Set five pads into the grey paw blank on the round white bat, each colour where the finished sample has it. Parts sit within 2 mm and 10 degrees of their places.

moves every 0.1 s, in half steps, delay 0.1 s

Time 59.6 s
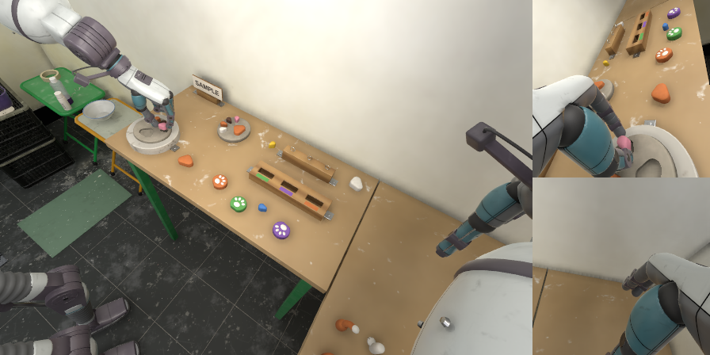C553 R591585292500600501587499550119t521486652i530630654m506630655e494558196 L430635397501600500400501502009t522462653i523422655m509445579e302544435

L500504500500504500500
L502508499500506500500
L503510501
L500510500
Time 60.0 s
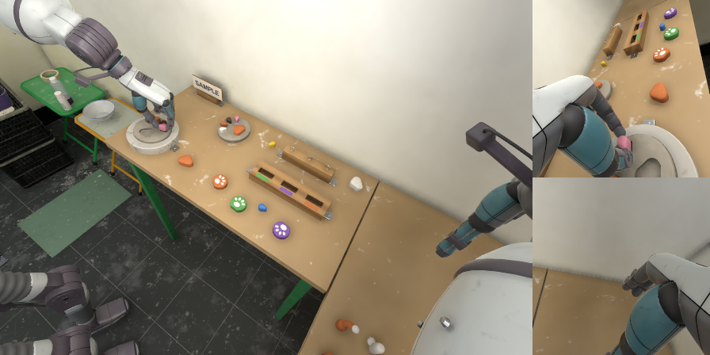C553 R591585292500600501587499550119t521486652i530630654m506630655e494558196 L431636397501600500400501504009t522462653i523422655m509445579e302544435

L500508500
L500506500
hold
hold
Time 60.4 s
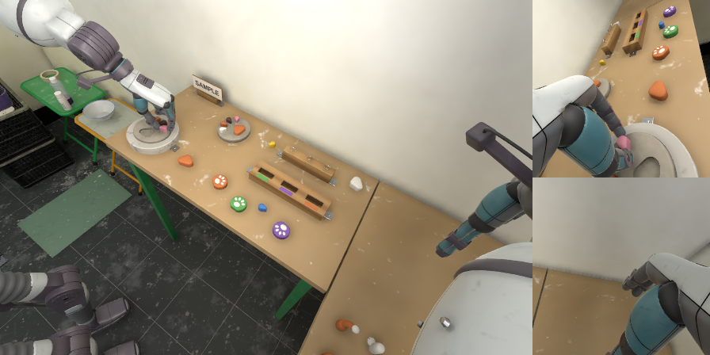C553 R591585292500600501587499550119t521486652i530630654m506630655e494558196 L431638397501600500400501504009t522462653i523422655m509445579e302545435

Lt500494499i501508498
Lt500498499i500503499
Lt500501500i500499500
hold
Lt500501500i500499500
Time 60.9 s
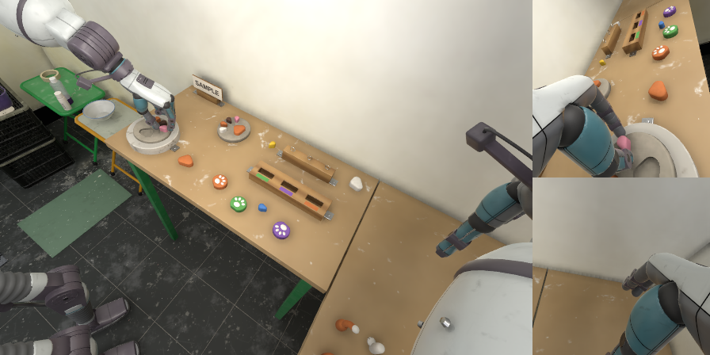C553 R591585292500600501587499550119t521486652i530630654m506630655e494558196 L431638397501600500400501504010t522463653i523420655m509445579e302545435

Li500499500
Lt500503500i499497500
Lt500508500i499493499m500501504
Lt500511500i499493499m500501508
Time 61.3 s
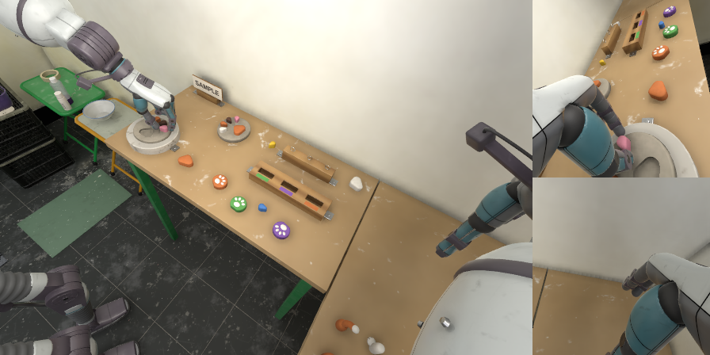C553 R591585292500600501587499550119t521486652i530630654m506630655e494558196 L431638397501600500400501504013t521465653i523418655m509445579e302545435

Lt500511500m500502509
Lt500505500m499500508
Lt500499500m499499506
L500498500t500496500m500500503
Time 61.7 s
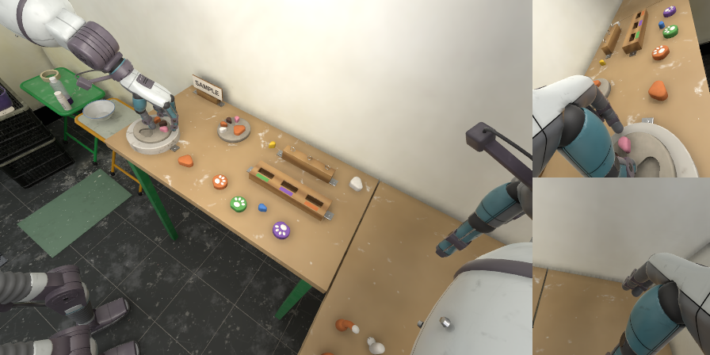C553 R591585292500600501587499550119t521486652i530630654m506630655e494558196 L431638397501600500400501504026t521476653i522412654m509446589e302545435

L500488500i500501500m500500502
L500476500
L502464496m500499501
L507460491500502500500t500503500i500497500
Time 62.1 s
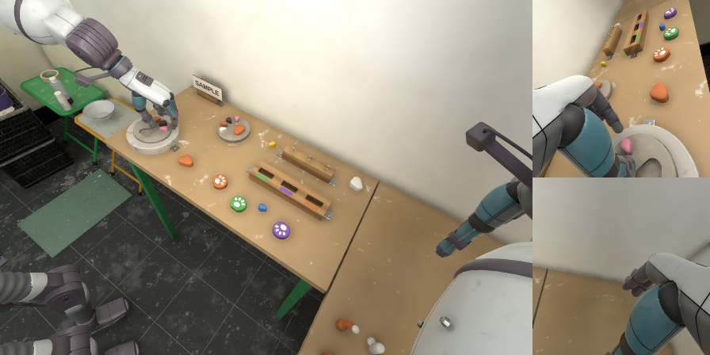C553 R591585292500600501587499550119t521486652i530630654m506630655e494558196 L431635397501600500400501504023t521472653i522412654m509446592e302544435

L520472474500508500500t500507500i499493500e522498505
L535490453500514500500t500508500i499492500
L553500433501520502500
L562502421498524501500
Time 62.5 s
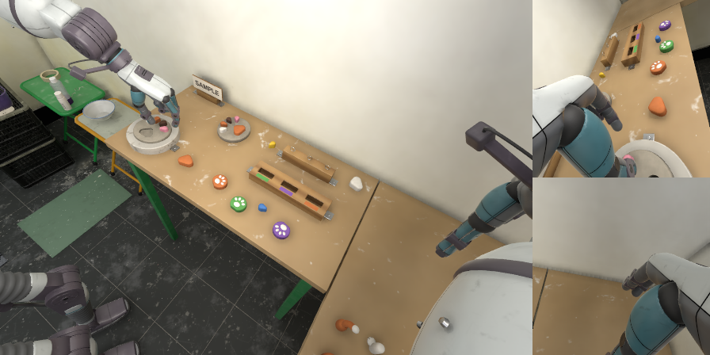C553 R591584292500600501587499550119t521486652i530630654m506630655e494558196 L435629391501600500401501510032t521478653i522406654m509445593e306544436

L562504421500524500500
L554512430500520500500e581536498
L535532449500514500500e561530496
L520546472499508498500
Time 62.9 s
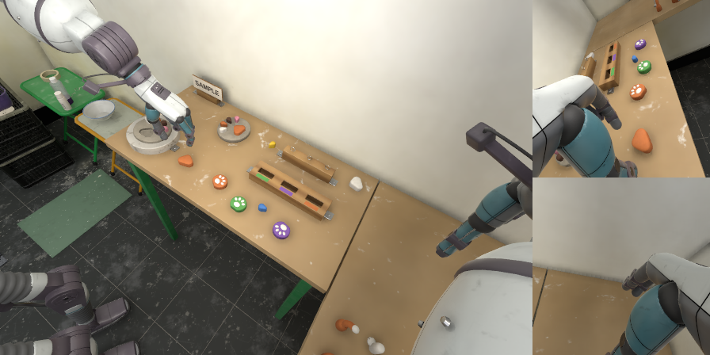C553 R591585292500600501587499550119t521486652i530630654m506630655e494558196 L449631374500600500404500528035t521480653i521404654m509445593e327555437

L509544488499504498500
L502526496
L498514501
hold
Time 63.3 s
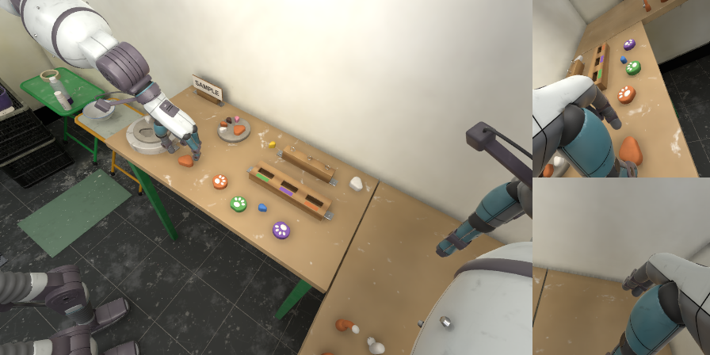C553 R591585293500600501587499550119t521486652i530630654m506630655e494558196 L451639371500600500405500531035t521480653i521404654m509445593e330558436

L500500500
hold
hold
L501508502
L503516501
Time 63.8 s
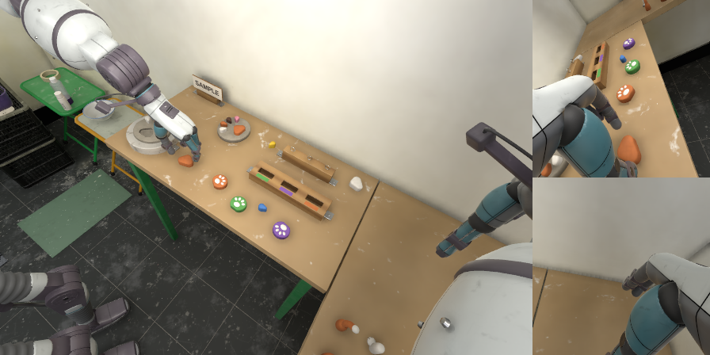C553 R591585292500600501587499550119t521486652i530630654m506630655e494558196 L451640371501600500405501531035t521480653i521404654m509445593e329559436

L502522499
L502522499
L500518500
L500512500
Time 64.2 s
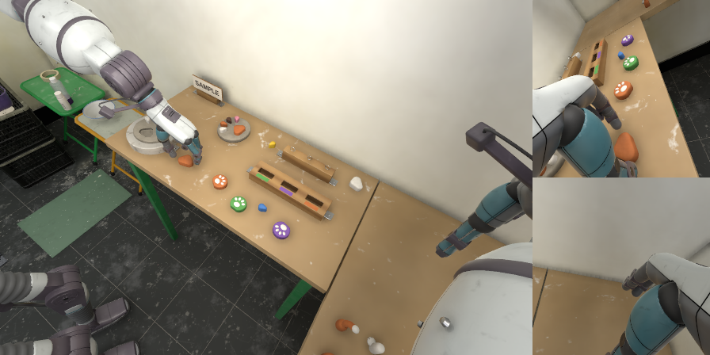C553 R591585292500600501587499550119t521486652i530630654m506630655e494558196 L451644371501600500405501531035t521480653i521404654m509445593e330561435

hold
hold
L500500500t500498500i500502500
Lt500494500i500505500
L500502500t500491500i501508500
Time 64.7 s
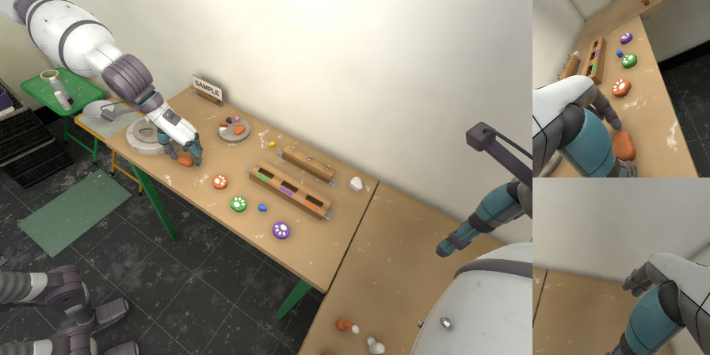C553 R591585292500600501587499550119t521486652i530630654m506630655e494558196 L451645371501600500405501531034t521479653i521404654m509445593e330561435

Lt500495500
Li500503500m500500499
Lt501495499i501506499m500500496
Lt501492499i501508499
Lm500500496
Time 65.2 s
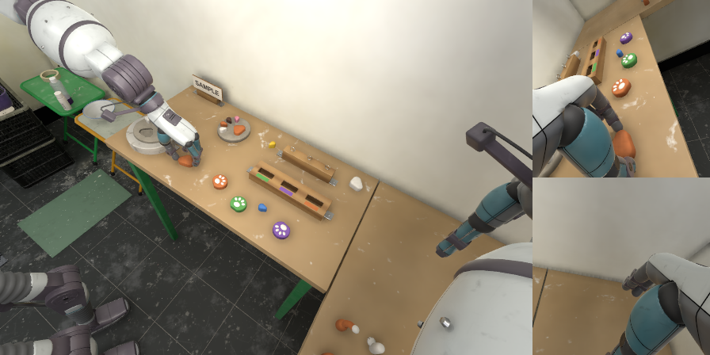C553 R591585292500600501587499550119t521486652i530630654m506630655e494558196 L451645371501600500405501531025t521473653i522410655m509445591e330562435

Lt500491499i501509499m500500496
Lm500500496
Lm500500496
L500498500m500500496
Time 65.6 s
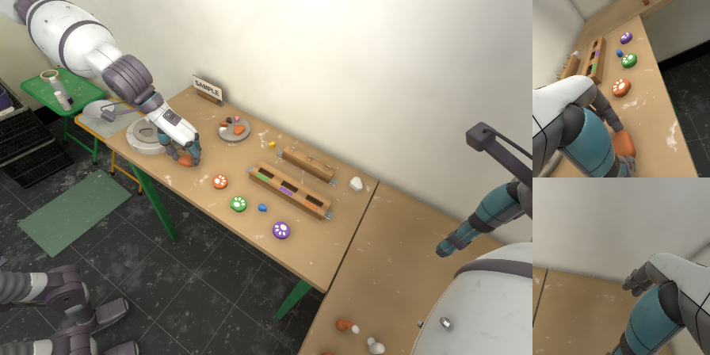C553 R591585292500600501587499550119t521486652i530630654m506630655e494558196 L451645371501600500405501531024t521473653i522411655m509445586e330562435

L500488500
L498474501m500500496
L496450505
L487430510500502500500
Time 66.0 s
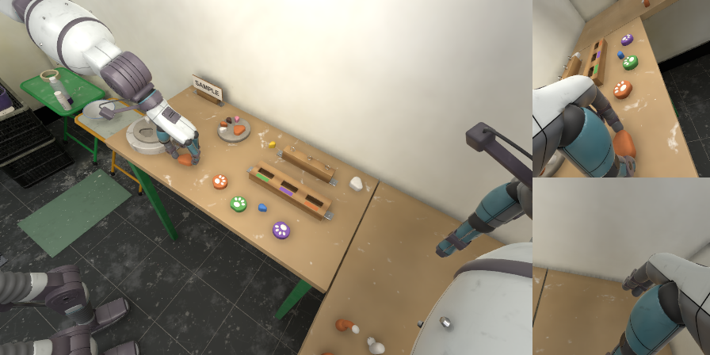C553 R591585292500600501587499550119t521486652i530630654m506630655e494558196 L451643371501600500405501531024t521473653i522411655m509445581e330560435

L465440523500508500500
L443462537499514503500e439442511
L424484548499516503500e422440507
L413494557498520501500
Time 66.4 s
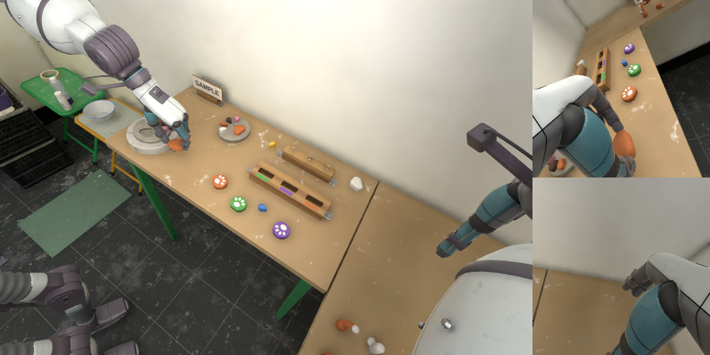C553 R591585292500600501587499550119t521486652i530630654m506630655e494558196 L444631376501600501407500536024t521473653i522411655m509445579e321551437

L408502560498522501500
L415500560500520500500
L428502548498516501500
L446504535499512503500
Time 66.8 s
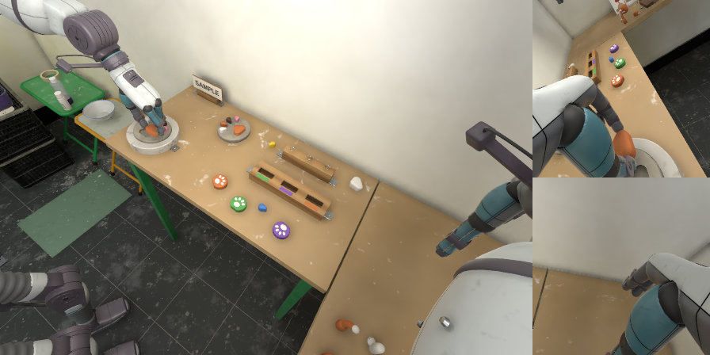C553 R591584292500600501587499550119t521486652i530630654m506630655e494558196 L425630388501600501413501549024t521473653i522411655m509445579e301539436

L470514520499506503500
L487522510
L496524505
L501518502
